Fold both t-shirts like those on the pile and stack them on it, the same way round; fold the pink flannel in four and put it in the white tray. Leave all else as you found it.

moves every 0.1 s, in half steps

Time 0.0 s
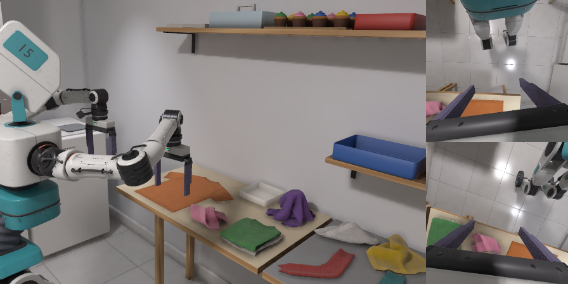C516 R466634553500600500417500555128e448587483 L385627609500600500417500555128e319570644

hold
B501500496
B502500487
B503500474
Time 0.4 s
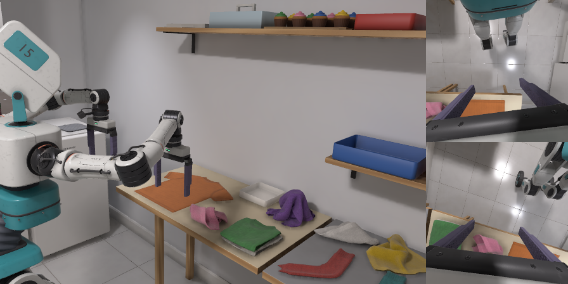C516 R467634550500600500418500558128e447587481 L387627608500600500418500558128e321570644

R501500498 L501500498 B505500461
B507500450
R501500498 B508499440
B509499433
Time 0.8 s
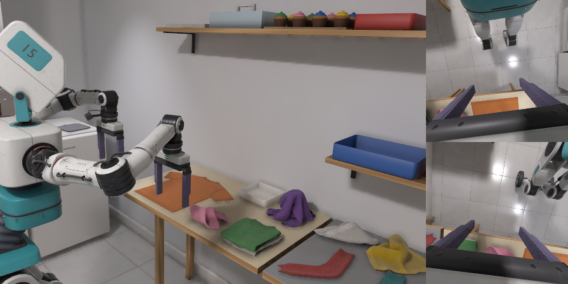C516 R468634528500600500429500570128e439587466 L399627598500600500429500570128e338570645

L501500498 B510499429
B510500427
R500500500 B510500426
R498500498 B510499428
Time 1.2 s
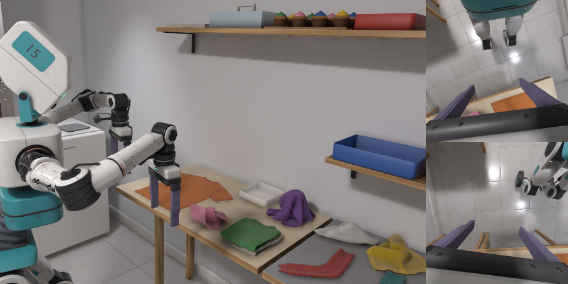C516 R465634499500600500446500584128e422588445 L413627583500600500446500584128e364570642

B510499433
B508500441
R500500502 B507500450
B505500460
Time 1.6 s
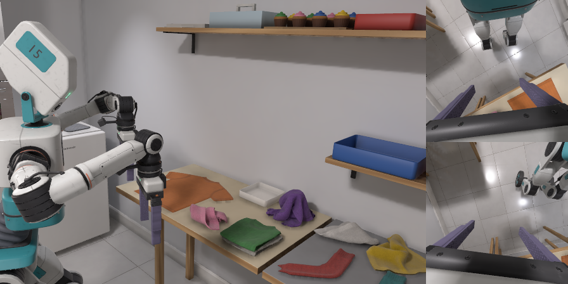C516 R458634479500600500460500592128e405588431 L421627570500600500460500592128e385570635

B504500472
R500500502 B502500486
R502498504 L500500502 B504500497
B513500501
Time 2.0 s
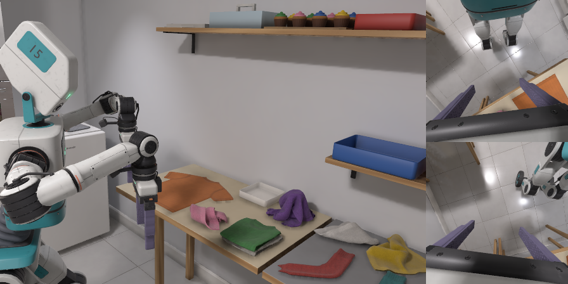C516 R457634474500600500465500594128e400587428 L424627566500600500465500594128e391570633

L502500502 B527500500
B540500500
B550500500
R500502502 B557500500
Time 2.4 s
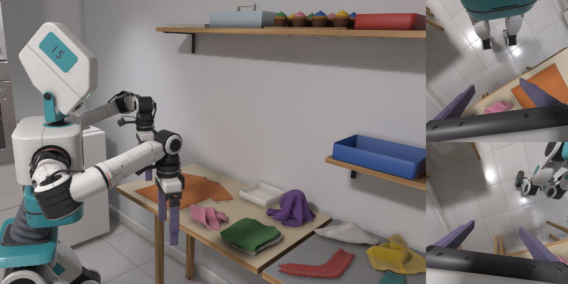C516 R474634480500600500465500594128e416587433 L441627573500600500465500594128e406570639

B560500500
B559500500
B554500500
B546500500
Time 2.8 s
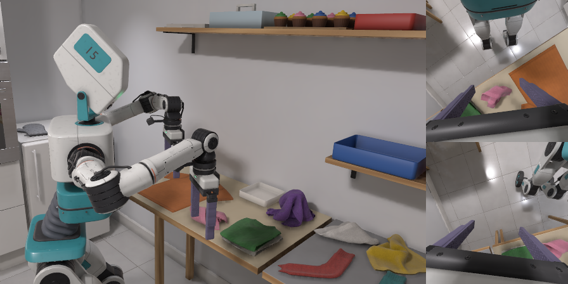C516 R496634488500600500465500594128e440587442 L463627581500600500465500594128e430570648

B535500500
B522500500
R498498498 B509500501
B502500508
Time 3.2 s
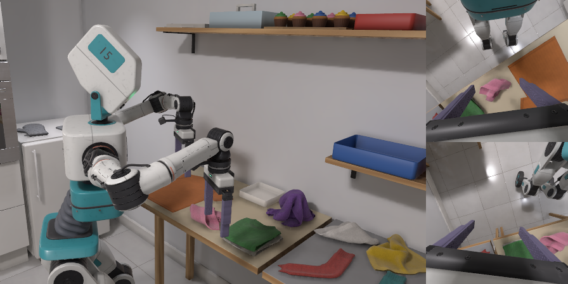C516 R506634492500600500465500594128e450587446 L473627585500600500465500594128e440570652

B503500522
L500500502 B507500538
R504500504 L502502504 B510500551
R502500504 B513500561
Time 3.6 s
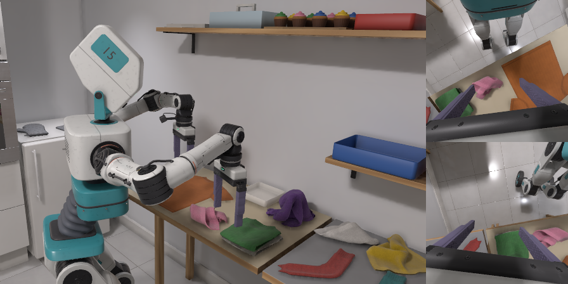C516 R518634510500600500453500588128e465587455 L473627598500600500453500588128e433570658

L498500502 B514501567
B514501569
B513501567
B512501561
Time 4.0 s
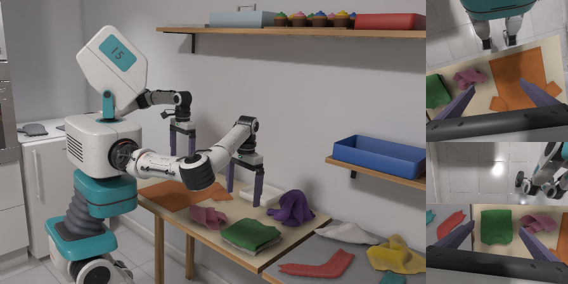C516 R532634543500600500436500577128e492587478 L469627619500600500436500577128e418570670

B510500551
B508500539
B505500524
R499500497 L501500498
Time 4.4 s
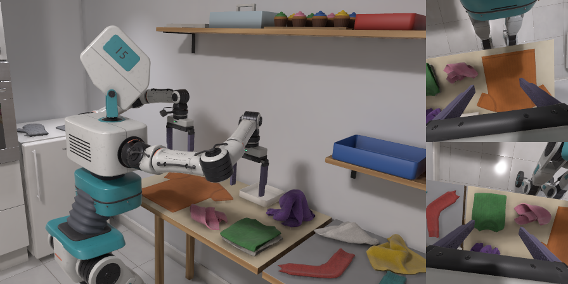C516 R536634559500600500429500570128e505587494 L466627629500600500429500570128e408570675

R499500496 L501500496
hold
hold
hold
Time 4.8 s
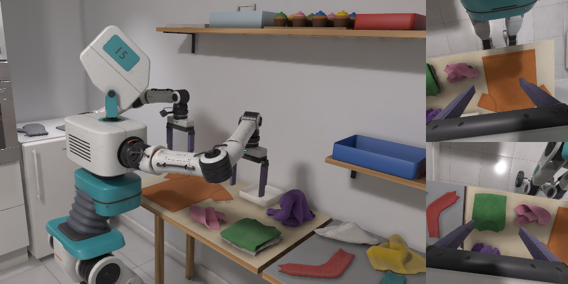C516 R536634558500600500429500570128e505587493 L466627628500600500429500570128e409570675

hold
hold
E510502
E535506
E565511
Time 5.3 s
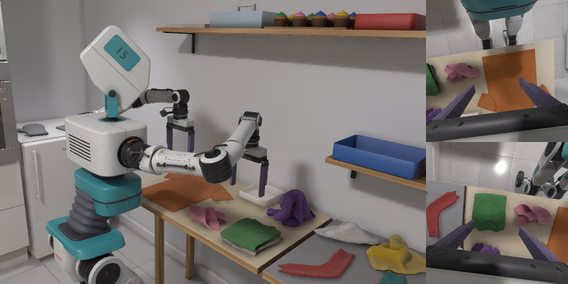C516 R536634559500600500429500570128e505587493 L466627628500600500429500570128e409570675

E586515
E588515
E567512
hold
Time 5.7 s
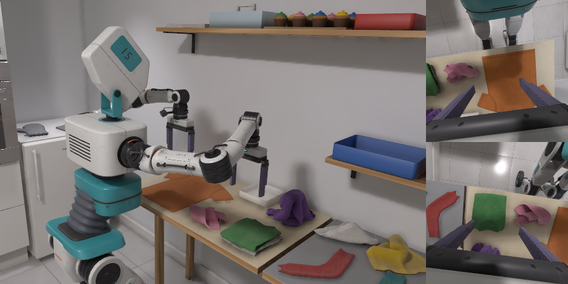C516 R536634559500600500429500570128e505587493 L466627628500600500429500570128e409570675

hold
hold
hold
hold
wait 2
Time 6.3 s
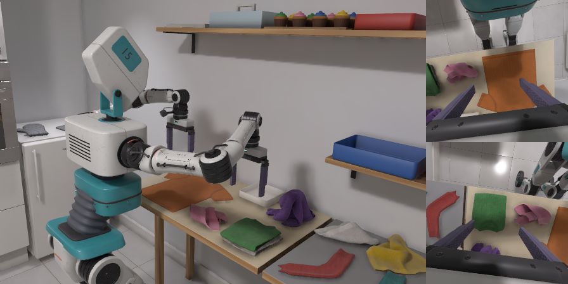C516 R536634559500600500429500570128e505587493 L466627628500600500429500570128e409570675

R491510540500500500492e513480524 L499514487500500500492
R482518582500500500484e526464550 L496528476500500500483
R479522596 L496534476
R479524593500500500477 L497534475500500500475
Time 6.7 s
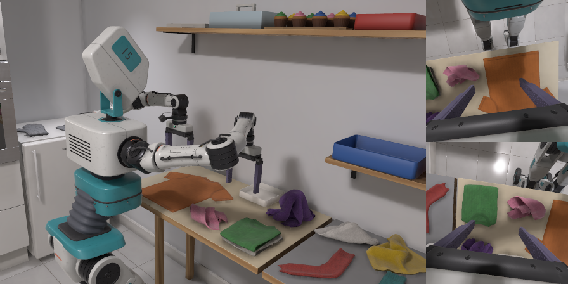C516 R532638575500600499429501570117e509581502 L466633624500600500429500570121e410572674

R482524588 L496534473
R484524586503500500491 L496532476500500500485
R484524583 L496532479
R484524580503500500492 L497532477500500500492
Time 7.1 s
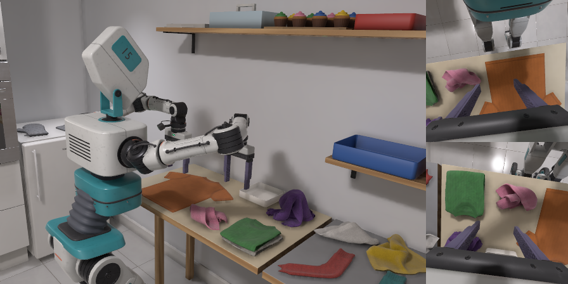C516 R529643591500600499429501570097e514574518 L465639619500600500429500570095e413575673

R485524576 L497532477
R487524572501500499492 L497532480499500499491
R488524568 L496532482
R488526565501500501492 L496532482500500500492
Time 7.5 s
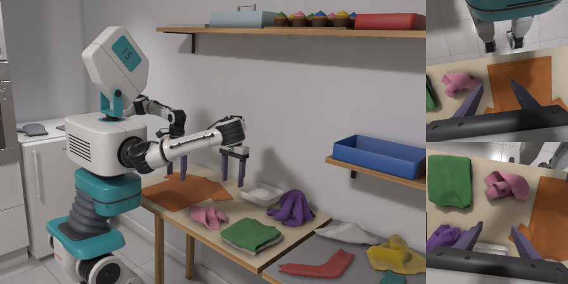C516 R526648607500600499429501570081e516572534 L464646614500600500429500570078e415578671

R488526559 L497532483
R490526555501500499493 L497532486500500500491
R490526552e497500554 L497532486
R492526549501500499492 L497532486500500500492
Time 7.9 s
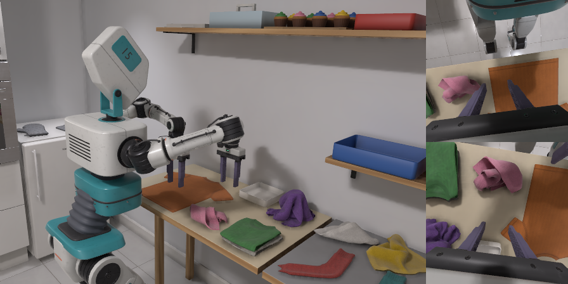C516 R523655621500600499429501570059e516573547 L464654610500600500428500570053e418581670

R494528545 L496532487
R495528541501500501492 L497530489500500500492e504506496
R495528535 L497530491
R495528532501500499497 L497530491
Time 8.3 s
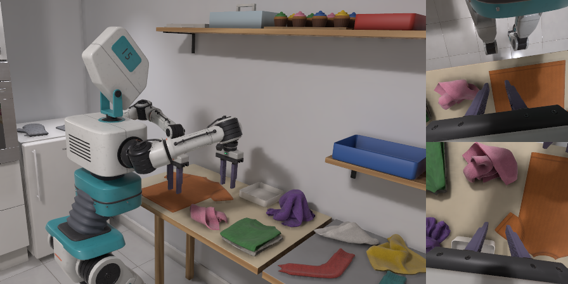C516 R522661630500600500429500570047e516576556 L463661608500600500428500570045e419583668

R498528530 L497532491
R498528527 L497532494500500500495
R498528524 L497530494
R497530523500500500495 L497530494
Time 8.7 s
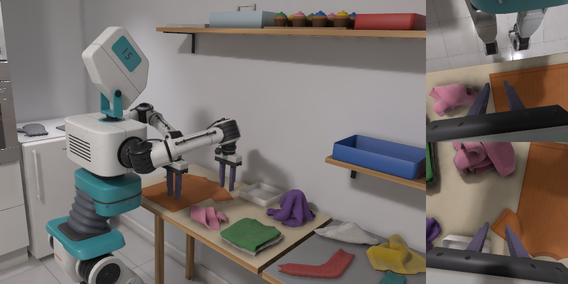C516 R522668636500600500429500570042e515579563 L462668607500600501428500570040e421587668

R498532521 L497532494
R500532520 L499530496499500499496
R500532514 L499530496
R501528510 L497528497500500500500
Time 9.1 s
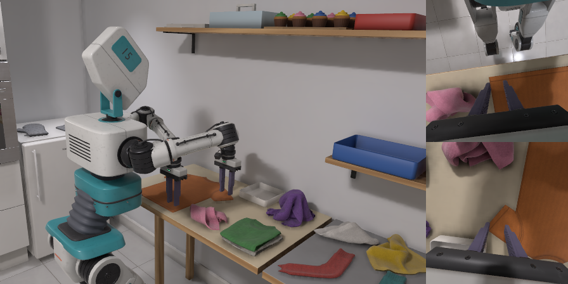C516 R521674639500600500429500570042e514584568 L462674606500600500428500570036e421591667

R501518504 L499518499
R501506501501500499497
hold
hold
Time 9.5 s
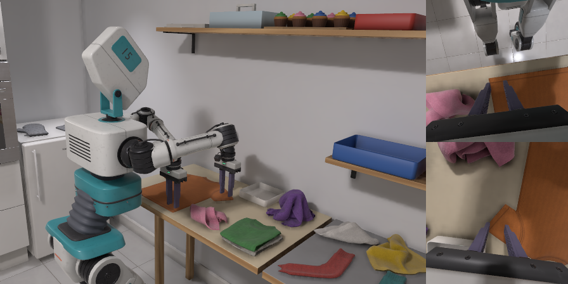C516 R522676640501600500429500570039e514585569 L462676606500600500429500570036e422592667

hold
hold
hold
R499510501e497498506 L500510500
R496520501 L499520501
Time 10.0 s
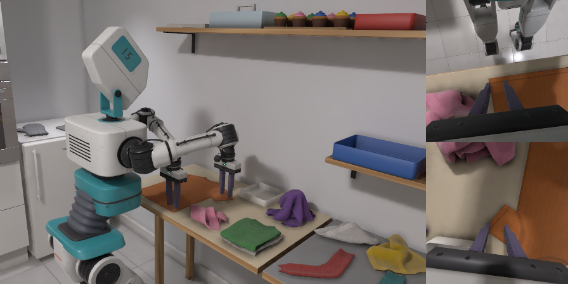C516 R521678640501600500429500570039e514585569 L462678606500600500429500570036e422593667

R497522500 L499522501
R497520500 L501520501
R500516500 L500516500
R500512500 L500512500
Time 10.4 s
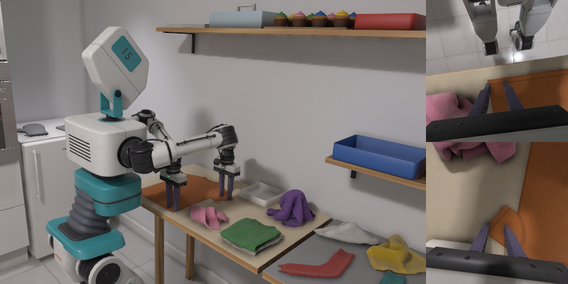C516 R521681640501600500429500570039e514587570 L462681606500600500429500570036e422595667

R500512500 L500512500
R500514500 L500512500
hold
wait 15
R500510500500500503497 L500510500497500500497
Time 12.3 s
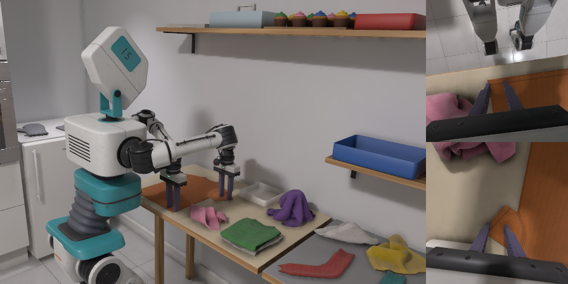C516 R521681640501600500429501570039e514587570 L462681606500600501429500570036e422595667

R500506500500500503493 L500506500497500500504
R499506501 L499506501500500500500
R497506503500498500490 L499506501500500500492
R496506504 L497506503
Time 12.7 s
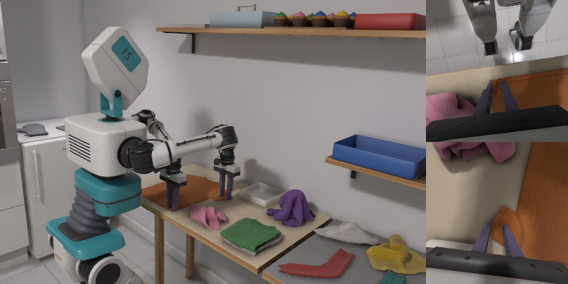C516 R521681640500600500429500570030e514587570 L461681606500600501429499570024e422595667

R496506504500500500492 L497506503499500499495
R496506504 L496506504
R496506504500500500495 L496506504500500500495
R494506503 L496506504
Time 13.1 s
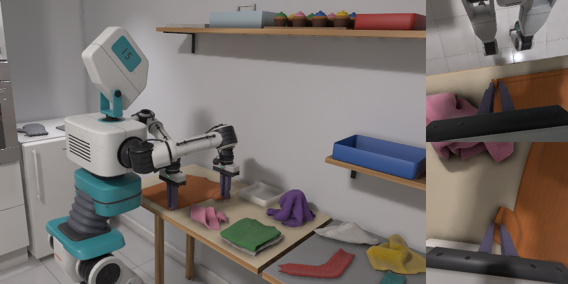C516 R520681641501600500429500570017e513587571 L461681607500600500429500570015e421595668

R494506503500500500494 L496506504500500500495
R494506503 L494506506
R496506504500500503497 L496506504500500500497
R494506506 L496506504
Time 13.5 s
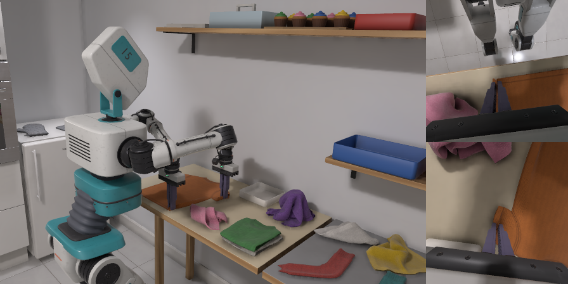C516 R519681642500600500429500570007e513587572 L460681607501600500429500570006e421595669

R494506503500500500495 L494506506
R494506503
R494506503 L494506506
hold
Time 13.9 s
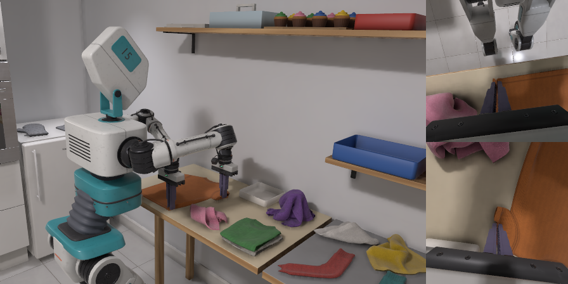C516 R518681643501600500429500570004e513587572 L459681608501600500429501570006e420595670

hold
hold
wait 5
Re507524493
Re513546487
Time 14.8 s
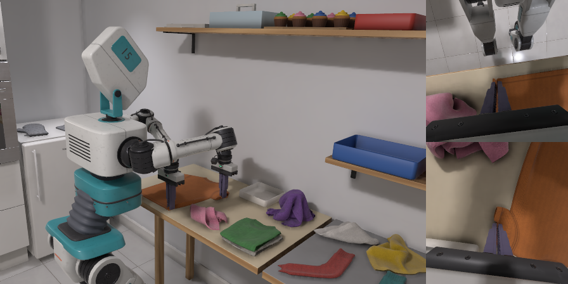C516 R518681643501600500429500570004e513589572 L459681608501600500429501570006e420595670

R500506500e511548486
Re509546486
Re507544490
Re504546490 Le500498500
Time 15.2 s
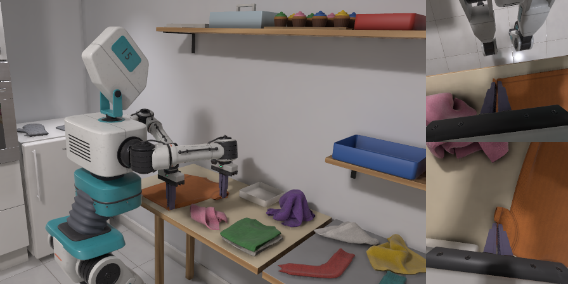C516 R518681643501600500429500570004e515598569 L459681608501600500429501570006e420595670

R500504500e501542493
R497488503499500499500e499520501 L499500504497500497500
R494470506499500496500 L499494504492500491500
R490460510499500493500 L496488504489500489500
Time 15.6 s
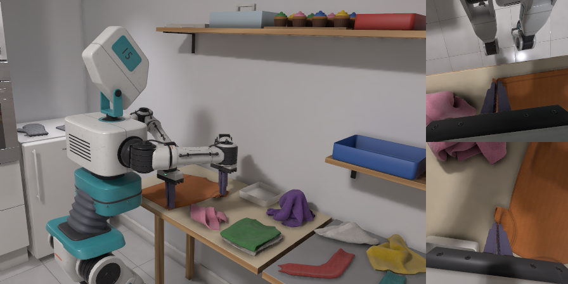C516 R517677644503600500429502570004e515602569 L459680609505600496429506570005e418594672

R487458513499500493500 L497486503489500489500
R484462515497500494500 L497486503489500489500
R483468517497500494500 L497488503489500489500
R481474518499498493500 L496492504489500489500
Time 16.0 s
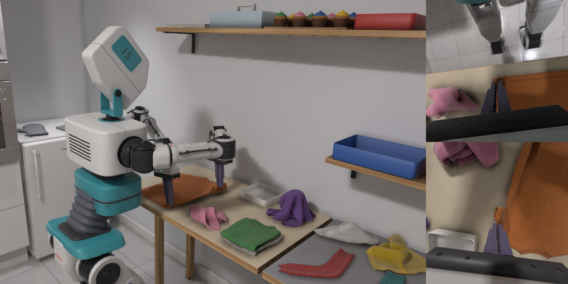C516 R514670647507600498429506570004e514598573 L458677609513599488430517569005e412594679

R481482518499500493500 L496494504487500490500
R477488522497500491500e483482528 L494494506486500489500
R473490527496500490500e477480537 L494496506486500486500
R469490531497500489500 L491496506485500484500
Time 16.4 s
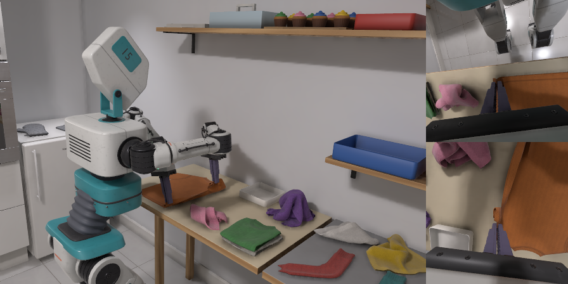C516 R508666653514599496430513570004e510594580 L457676610523594477433533566005e403596687

R464492535497500489500 L491496508485500484500
R463496536497500489500 L491498508485500484500
R461496538497500489500 L491498508485500484500
R463496536497500489500 L491500508485500484500
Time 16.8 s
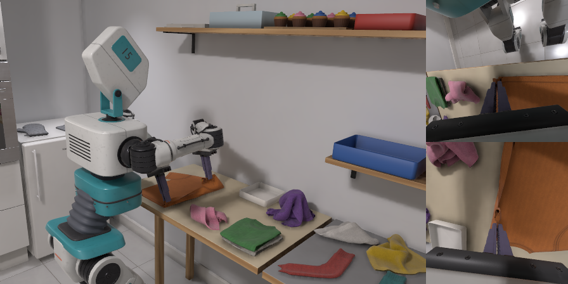C516 R500665661523597494431520570004e502593590 L455675612535588466437548561005e390601694

R466498534497500489500 L493500507483500483500
R470502529497500489500 L494500506485500484500e445518518
R474508525496500487500 L494500506487500487495e452514514
R476514524496500487500 L496502507487500487500
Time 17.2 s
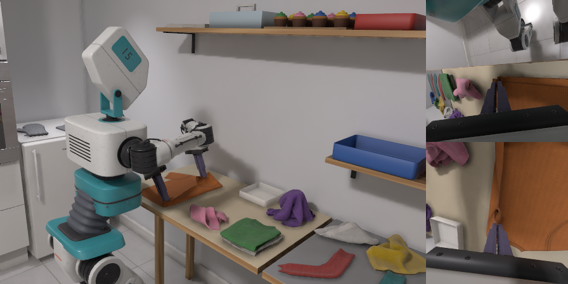C516 R493666667531594491434529569004e492593600 L454675614544579457444562555005e378606698

R476522524497500489500 L496504504487500487500
R477528522496498490500 L496506504487500487500
R480534520494498489500 L496506504487500487500
R483538520496500487500 L496506504487500487500
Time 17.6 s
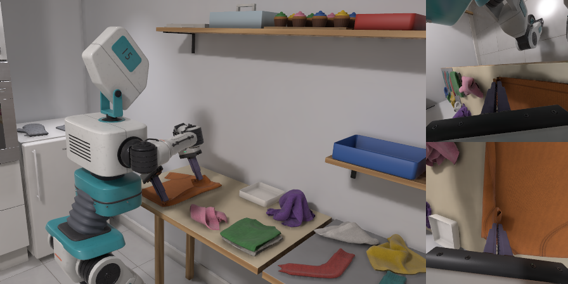C516 R489672672539591487436537567004e481597607 L453676615552569450450572549004e367611700

R483538517497500489500 L497506503487500487500
R489524511499500493500 L499506501492500491500
hold
hold
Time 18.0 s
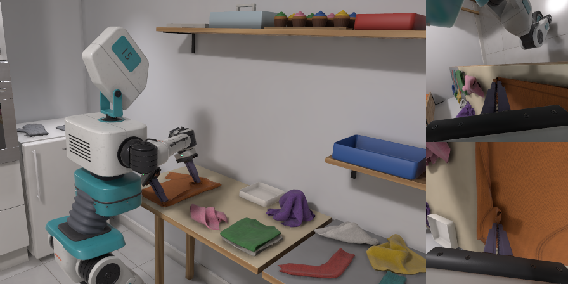C516 R487676673543589486438540567004e474602611 L452677615555564447454577545004e362614700

L500500500
R500500500
hold
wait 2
Re499510501
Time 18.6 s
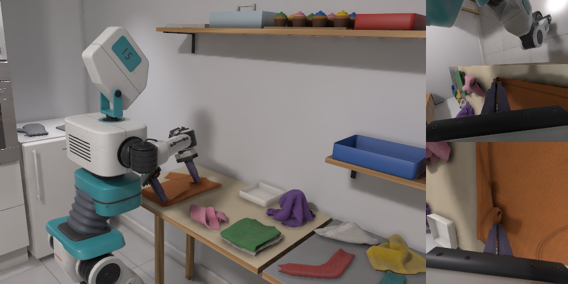C516 R487676673543589487438540567004e474601611 L452677615555564447454577545004e362614700

Re501514499
Re503518497
R500502500500500500510e501520499 L500500500500500500510
R500502500500500500507 L499498501500500500506
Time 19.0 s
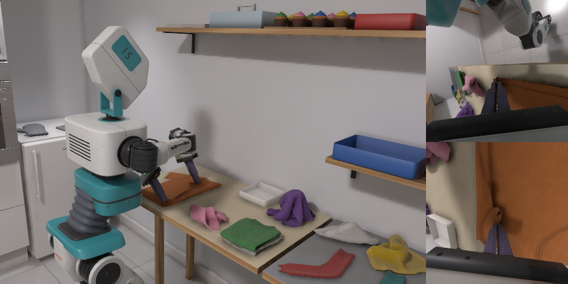C516 R487677673543589486438540567004e474605610 L452677615555564447454576545004e362614700

R501498501500500500518 L499496501500500500515
R499496501 L499496501
R497498503499500499518 L497496503500500500514
L496494504
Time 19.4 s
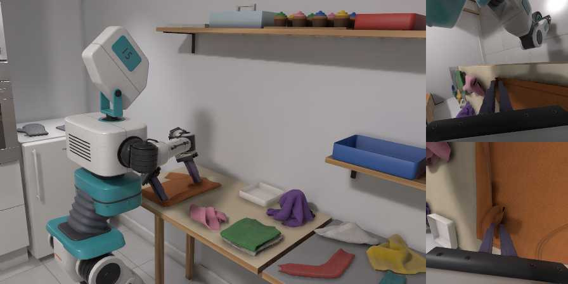C516 R486676674543589486438541567027e474605611 L452676616555564447454576545014e361613700

R500500500500500500500 L496494504
hold
R500500500
hold
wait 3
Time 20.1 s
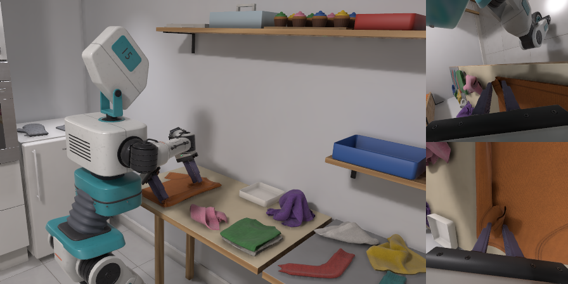C516 R486676674543589486438541567032e474605611 L451676616555564447454576545028e360612700

R499502501504500510500 L499500501510500510500
R499504501511498520500 L497502503518500519497
R500504503514498523500 L496502504521500524500
R496504504513500524500 L494502506521500524500e565456495
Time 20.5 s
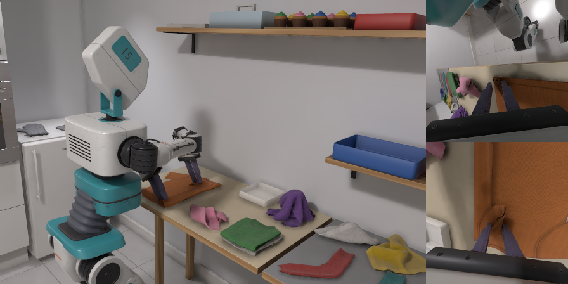C516 R486677674533594492433529569032e482605607 L451676616546576454446565553024e368608700

R494502506513500524500 L491502508522500523500e567454491
R494502506513498521500 L490504510522500523500e562460486
R493502507513498521500 L491502508522500523500e561466485
R491502508513500521500 L490500510522500523500
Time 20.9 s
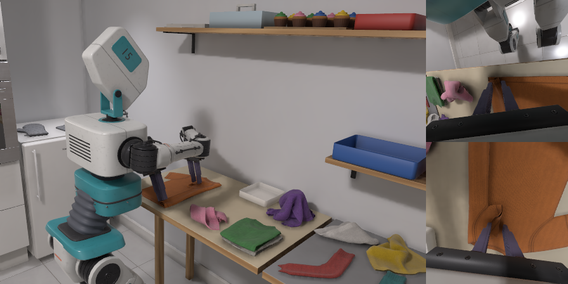C516 R485677676516599502429510570032e490606601 L449676618532589468436545562025e382599697

R489502511513500518500 L489502511521500521500
R484500515511498514500 L490502513518500519503
R479500518510498513500 L486502514517500517500
R477500522511500511500 L483502514517500517500
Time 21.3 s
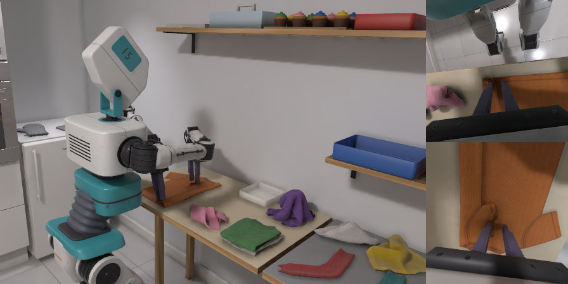C516 R482677678505599510428497570032e493608598 L447677621519596480431528567025e392593693

R476500524511500511500 L483502517517502517500
R477498522511498511503 L481502518518500519500
R481498518511498511500 L480502520518500519500
R489498511510500510500 L479500521517500517503
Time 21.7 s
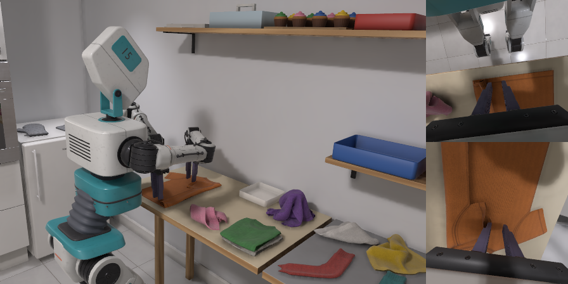C516 R477677683495598519429484568032e494610597 L442677625504600495429506570028e399589689

R494492500504500504500 L479496527510500510500e499484499
R497482486499500499500 L480488531503500503503e473484515
R499468470494500494500 L481478538e457482522
R500460455493500496500 L484468547500500500503e449476522
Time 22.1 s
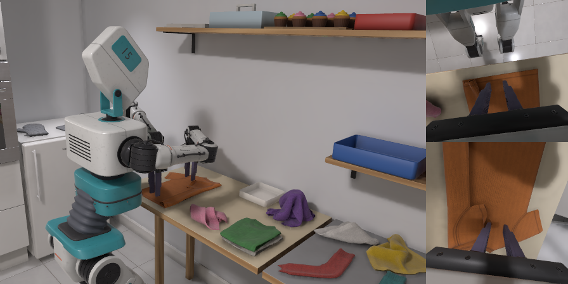C516 R476674682495598520429482568035e497609595 L438675631500600500429500570034e395586691

R503450441493500496500 L485458554e442478524
R505440431493500496500 L487452558500500500503e438478522
R506434421493500496500 L487448564
R509436418493500496500 L488448562
